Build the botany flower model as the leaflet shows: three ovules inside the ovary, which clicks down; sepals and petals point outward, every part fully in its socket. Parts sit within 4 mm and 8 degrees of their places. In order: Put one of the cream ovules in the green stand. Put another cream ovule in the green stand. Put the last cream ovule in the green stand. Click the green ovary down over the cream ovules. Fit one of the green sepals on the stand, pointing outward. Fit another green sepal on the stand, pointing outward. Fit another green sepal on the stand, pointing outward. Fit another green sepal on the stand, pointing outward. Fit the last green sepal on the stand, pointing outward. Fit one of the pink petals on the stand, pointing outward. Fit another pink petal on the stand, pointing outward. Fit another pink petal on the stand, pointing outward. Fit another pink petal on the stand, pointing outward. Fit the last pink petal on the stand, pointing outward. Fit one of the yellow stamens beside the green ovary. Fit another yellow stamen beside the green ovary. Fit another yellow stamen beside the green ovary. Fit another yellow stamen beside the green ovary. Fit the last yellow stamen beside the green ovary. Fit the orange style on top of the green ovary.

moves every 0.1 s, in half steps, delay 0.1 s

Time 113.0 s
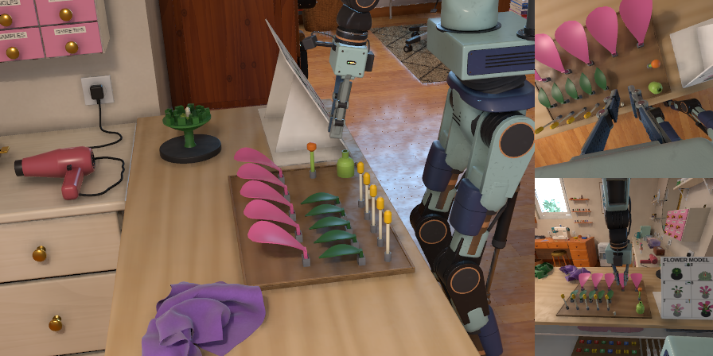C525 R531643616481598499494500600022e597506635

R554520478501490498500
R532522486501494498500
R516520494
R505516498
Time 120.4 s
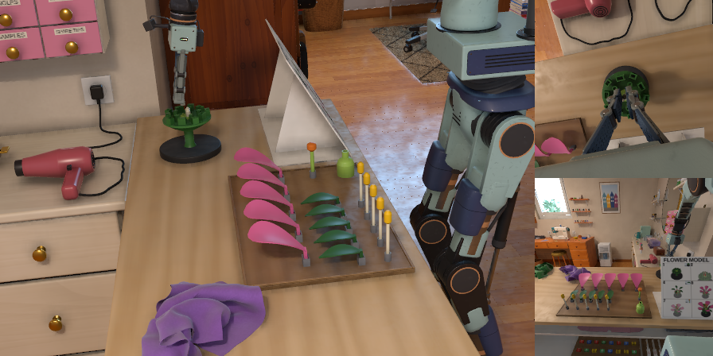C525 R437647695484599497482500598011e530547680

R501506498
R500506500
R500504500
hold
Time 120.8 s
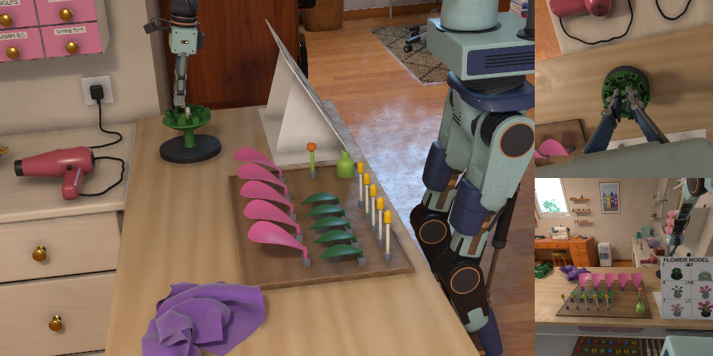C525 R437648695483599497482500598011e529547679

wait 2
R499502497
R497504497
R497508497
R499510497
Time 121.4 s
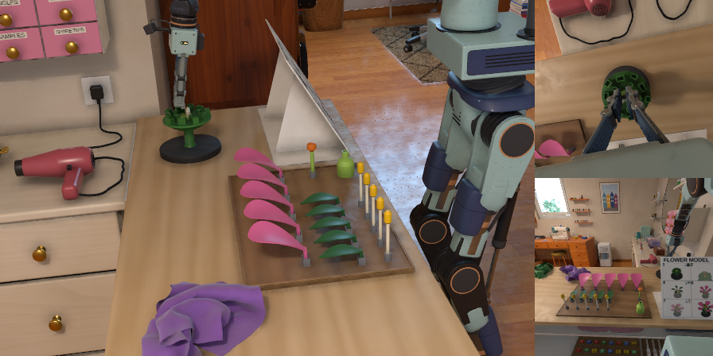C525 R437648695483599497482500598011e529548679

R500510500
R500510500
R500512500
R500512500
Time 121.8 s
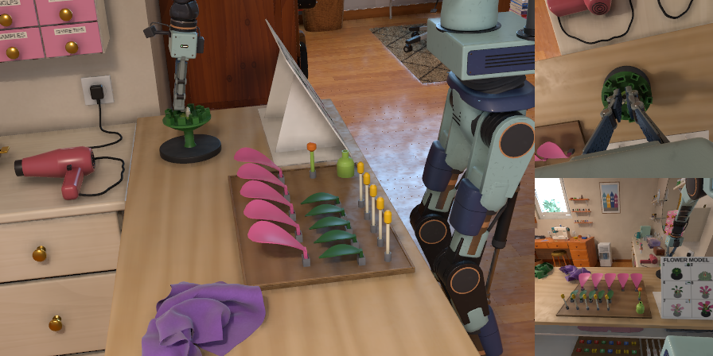C525 R437650694484599497482500598011e529549679

R500510500
R500510500
R500508500
hold
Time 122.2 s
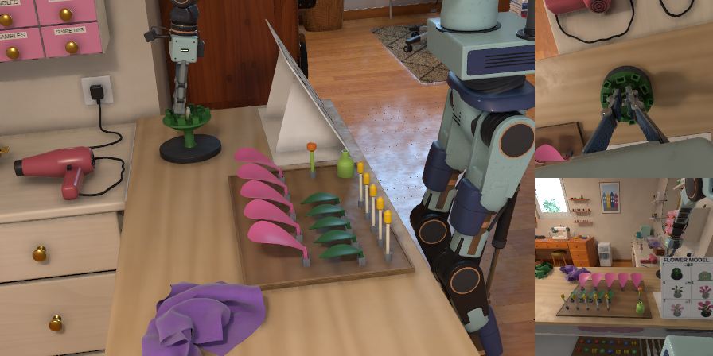C525 R437653694483599497482500598011e528550680

hold
R500502500500500500510
R500502500500500500505
hold
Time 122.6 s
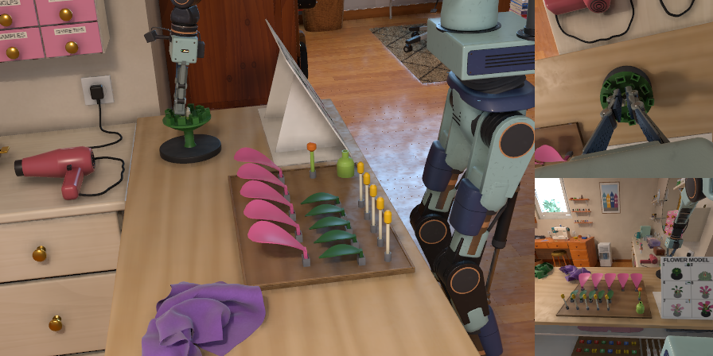C525 R437653694483599497482500598015e528550680

hold
R500492500
R501470498
R508454477500500500516
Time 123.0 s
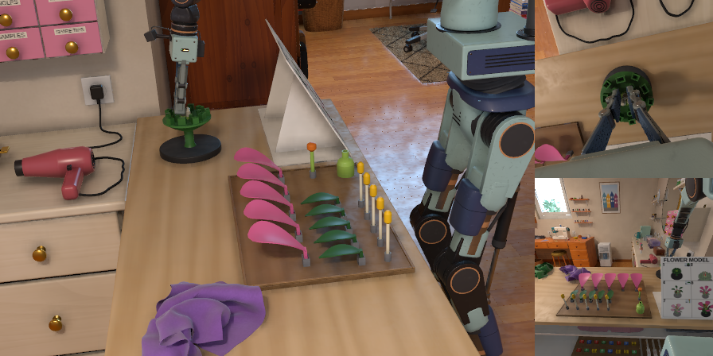C525 R437650694483599497482500598016e529549679

R521452442
R536466409501500498500e531452435
R549484395e533458425
R560500393502500496500
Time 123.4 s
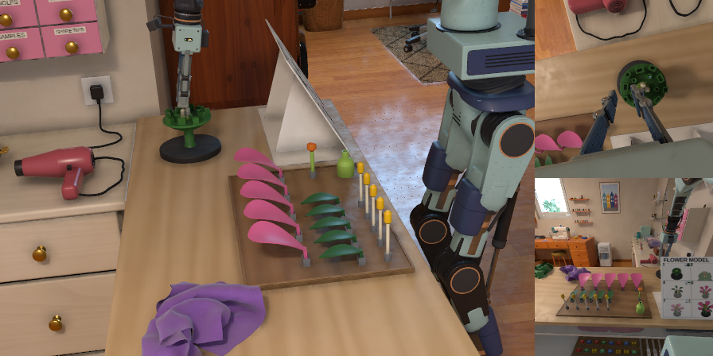C525 R442643680483599497482500598032e533541672

R568508396
R576512402500500496500
R585514411
R594514421500498496500
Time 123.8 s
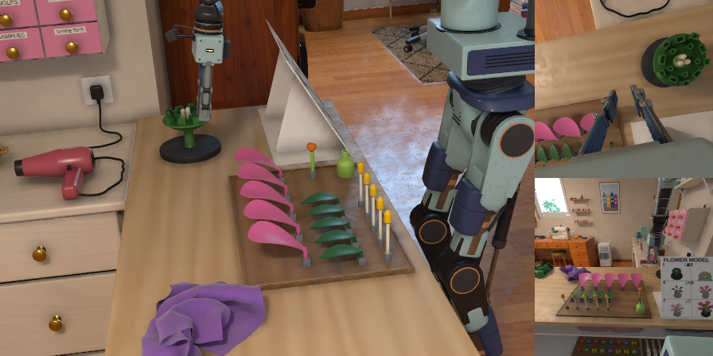C525 R460645656485599498482500598032e546529654

R602512433502498496500
R608512443502500495500e560462459
R614514454501500494500e559462465
R618514467
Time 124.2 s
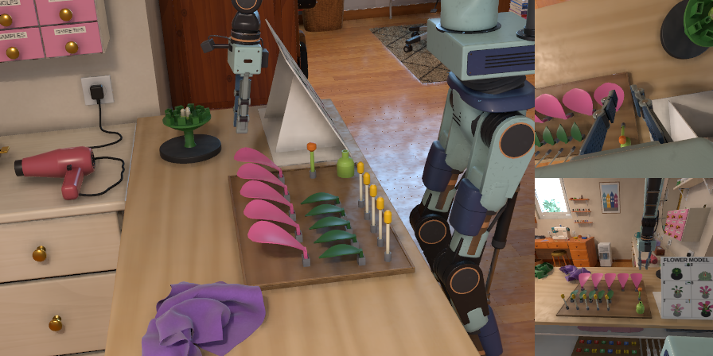C525 R480648644487599498481499598032e555522647

R622512477500500496500
R622512486
R623512493500500496500
R617514502502500496500
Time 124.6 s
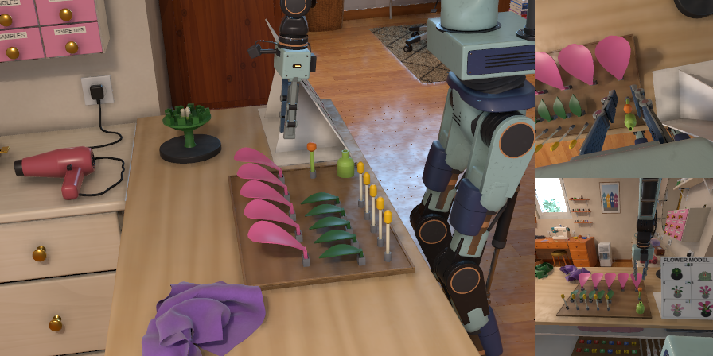C525 R507650640489599498481500598032e568513645

R610518507502500496500
R596520510
R576522512500500496500
R554526511
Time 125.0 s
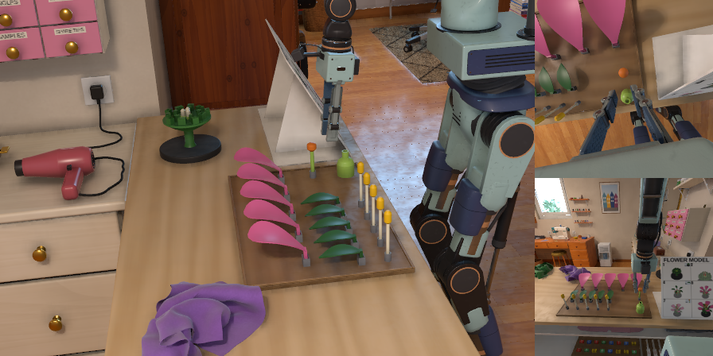C525 R529654641490599499481499598032e576506647

R533526506
R518522504
R506514501
R500508500
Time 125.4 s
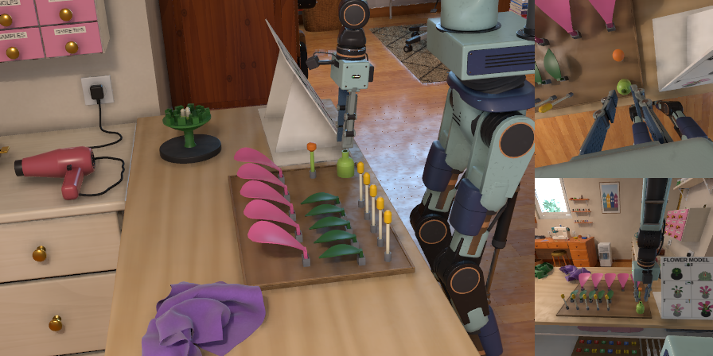C525 R536659642491600499481500598032e574507648

hold
R500502500
hold
hold
hold
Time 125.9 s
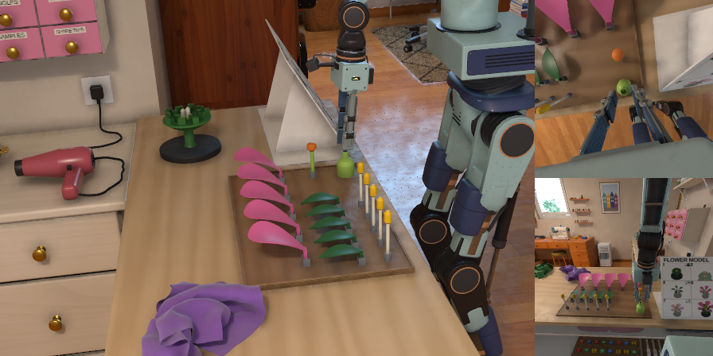C525 R536660642491600499482500598032e572508648

R500514500
R501528498
R500530500
R500522500
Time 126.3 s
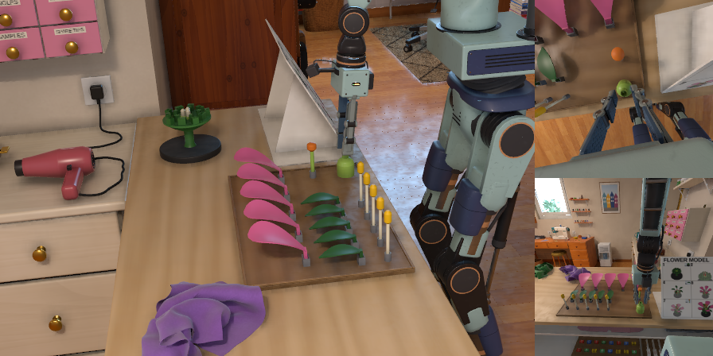C525 R536664642492600499481500598032e569510648

R500514500
hold
hold
hold
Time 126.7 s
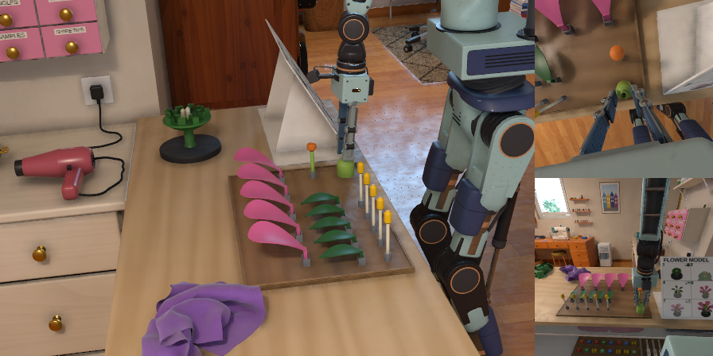C525 R536666642492600499482500598032e566512648

R500500500500500500468
hold
hold
hold
hold
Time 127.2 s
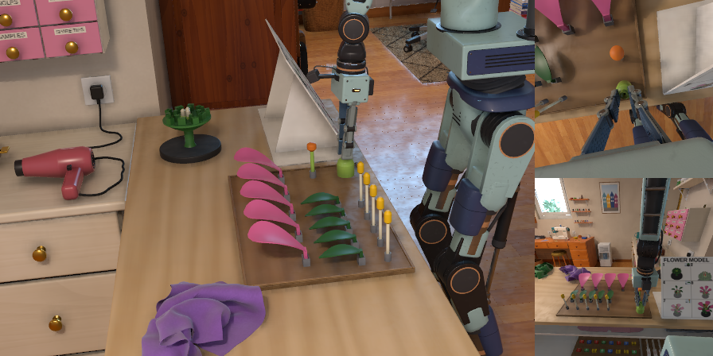C525 R536666642492600499482500598015e566512648

hold
hold
hold
hold
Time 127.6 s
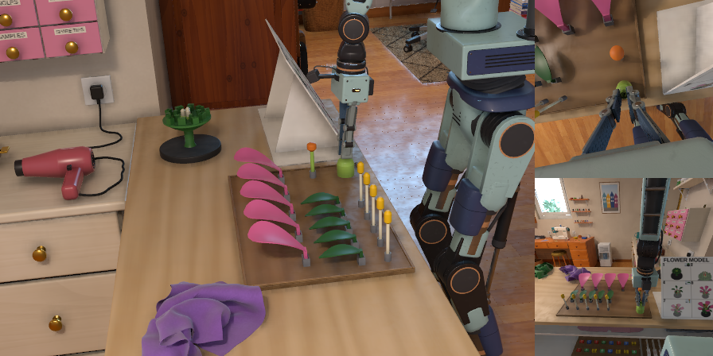C525 R536666642492600499482500598014e566512648

hold
R500476500
R496448500
R486422498e578458491
R471406496
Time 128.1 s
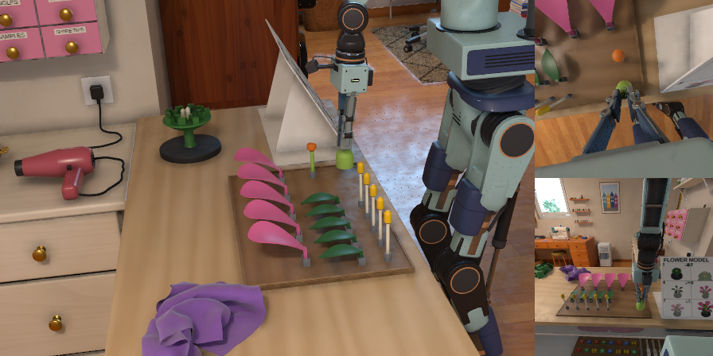C525 R534656642491600498481500598014e575506648

R442404494
R417416496
R393442501
R379464506
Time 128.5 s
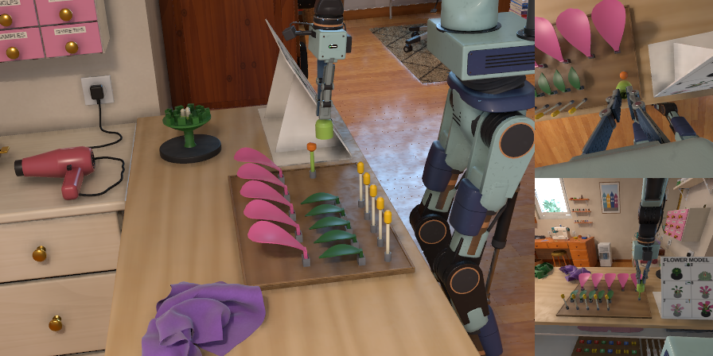C525 R521640641492600498481500598014e583502649

R373480516
R375486526
R378488538e430544504
R383488547
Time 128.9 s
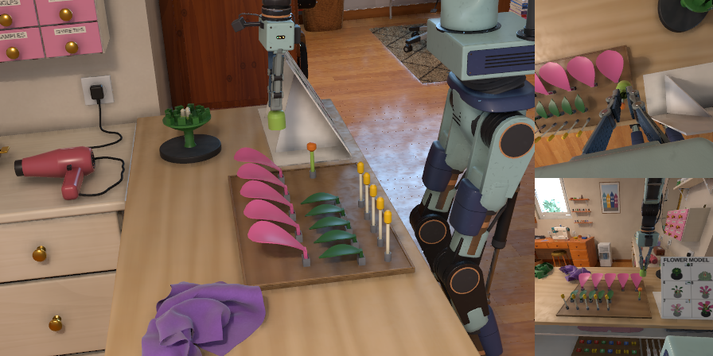C525 R494635645493600499482500598014e570509648

R385488557
R392488566
R399488576
R404488584
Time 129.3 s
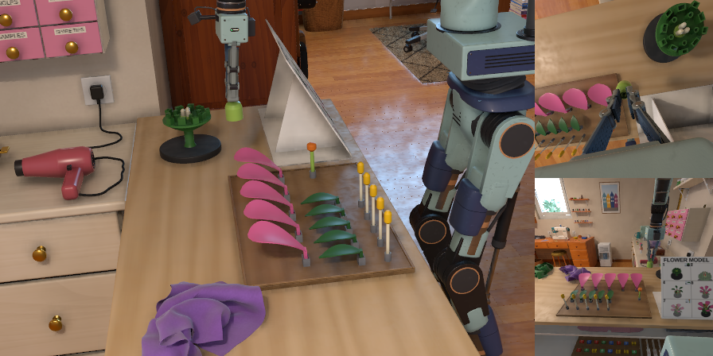C525 R468632661493600499482500598014e551522656

R410490589
R418492593
R427496590
R437500588
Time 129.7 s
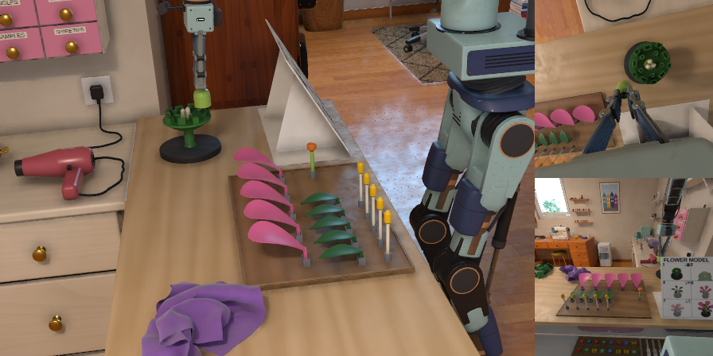C525 R451631678493600499481500598014e541530665

R449508576
R460516561
R476524540
R487526520
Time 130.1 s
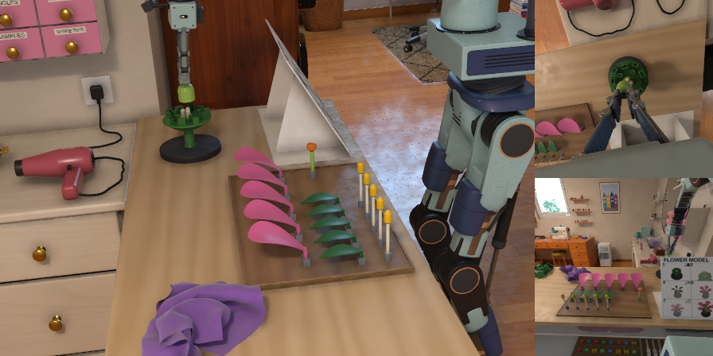C525 R441633693492600498482500598014e532542678

R494520508
R498512504
R500508500e500506491
R501508498
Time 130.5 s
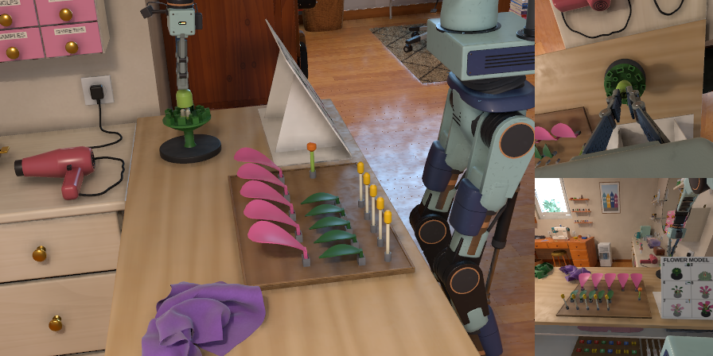C525 R440637695492600498482500598014e530545680

R501506498
hold
R500502500
R500502500
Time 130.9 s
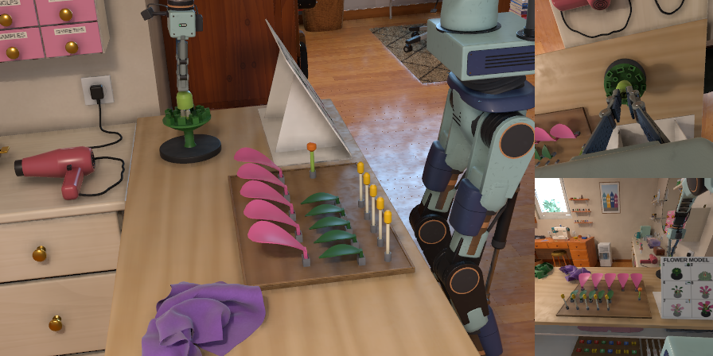C525 R440638695492600498481500598014e530546679

hold
hold
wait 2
R500504500
R500508500
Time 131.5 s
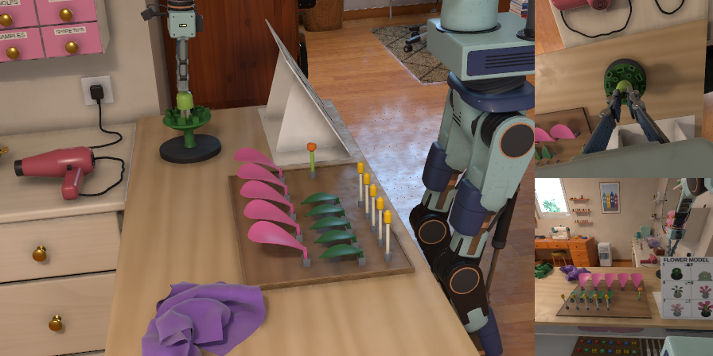C525 R440638695492600498482500598014e530546679

R500510500
R500510500
R500510500
R500512500
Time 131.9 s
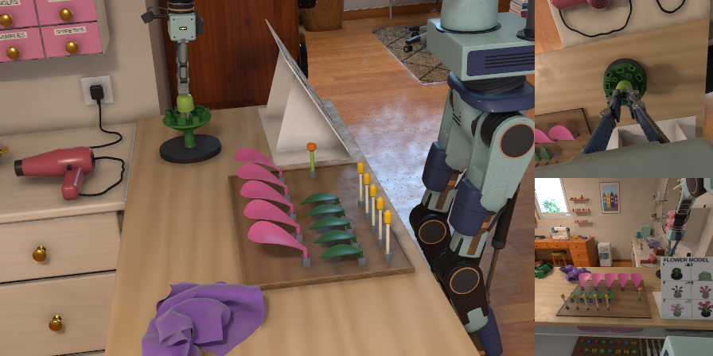C525 R440640695492600498482500598014e530548679

R500512500
R500510500
R500510500
R500512500
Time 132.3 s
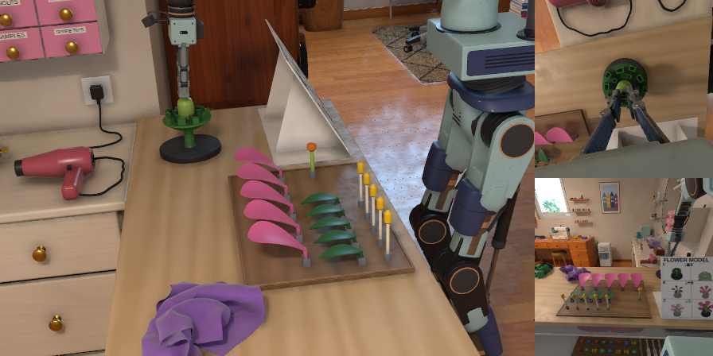C525 R440642695492600498482500598014e529548679

R500512500
R500510500
R500510500
R500512500
